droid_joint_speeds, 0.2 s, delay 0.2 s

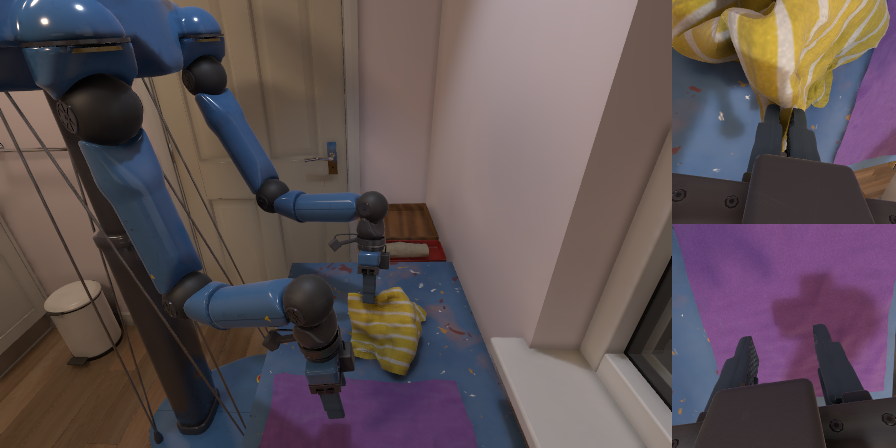R joints 27 6 110 4 -109 -25, 448 -384 936, 14 0 -99, 0 -100 0, 50. L joints -30 26 78 17 -96 25, 511 -108 924, -4 -31 -95, -13 -94 32, 10. Torso joints 743. Base. Camera 497 -779 1504, -7 87 -48, 100 6 -5

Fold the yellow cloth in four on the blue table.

[0.00, 0.00, 0.00, 0.00, 0.00, 0.00, 0.46, 0.20, -0.21, 0.04, 0.24, 0.18, -0.28, 0.93, 0.000, 0.000, 0.000, 0.00]
